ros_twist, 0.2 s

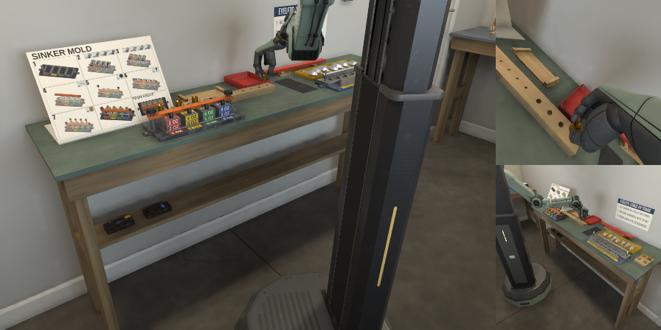R 93 -714 937, 2 -2 -100, 66 -75 3, 12, tips 20 40 148, 31 73 149, 8 71 150, -13 49 71. Base. Camera 336 900 1420, -9 -87 -49, -99 11 -1

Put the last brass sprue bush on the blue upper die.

twist: {linear: {x: 0.098, y: 0.090, z: 0.018}, angular: {x: -0.02, y: -0.01, z: -0.47}}
gripper: {position: 0.000}
thumb: {thumb_x: 0.004, thumb_y: 0.016, thumb_z: -0.005}
index: {index_x: 0.000, index_y: -0.007, index_z: -0.001}
middle: {middle_x: 0.000, middle_y: -0.010, middle_z: -0.004}
ring: {ring_x: 0.000, ring_y: 0.003, ring_z: -0.009}
cmd_vel: {linear: {x: 0.000, y: 0.000}, angular: {z: 0.00}}
